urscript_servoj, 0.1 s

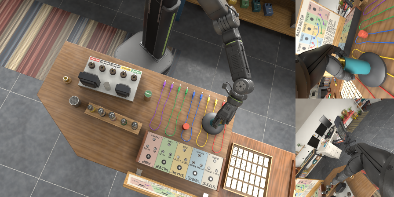R joints 41 47 -13 109 78 -65 88, 563 -188 1291, 15 96 -25, 91 -23 -35, 81, tips 13 -10 103, 18 89 104, 3 90 105, -11 90 102, -24 88 86. L joints -35 37 58 69 87 -45 -84, 200 731 918, 13 40 -91, -99 0 -14, 61, tips 13 -2 105, 20 -75 106, 6 -75 106, -9 -34 51, -18 -33 46. Torso joints 859. Base. Camera 600 570 1821, -23 -16 -96, -75 66 7
servoj([0.7116, 0.8266, -0.2354, 1.9064, 1.3556, -1.1392, 1.5398]) # right
rq_move(0) # right
set_thumb([0.013, -0.010, 0.103]) # right
set_index([0.018, 0.089, 0.104]) # right
set_middle([0.003, 0.090, 0.105]) # right
set_ring([-0.011, 0.090, 0.102]) # right
set_little([-0.024, 0.088, 0.086]) # right
servoj([-0.6158, 0.6466, 1.0182, 1.2041, 1.5260, -0.7802, -1.4644]) # left
rq_move(63) # left
set_thumb([0.013, -0.002, 0.105]) # left
set_index([0.020, -0.075, 0.106]) # left
set_middle([0.006, -0.075, 0.106]) # left
set_ring([-0.009, -0.034, 0.051]) # left
set_little([-0.018, -0.033, 0.046]) # left
set_torso([0.859])
set_base([0.000, 0.000, 0.0000])

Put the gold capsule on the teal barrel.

servoj([-0.6311, 0.6496, 1.0258, 1.2234, 1.5225, -0.7835, -1.4430]) # left
rq_move(65) # left
set_index([0.019, -0.075, 0.106]) # left
set_middle([0.006, -0.076, 0.106]) # left
set_ring([-0.009, -0.034, 0.053]) # left
set_little([-0.018, -0.032, 0.049]) # left
set_base([0.000, 0.000, -0.0001])
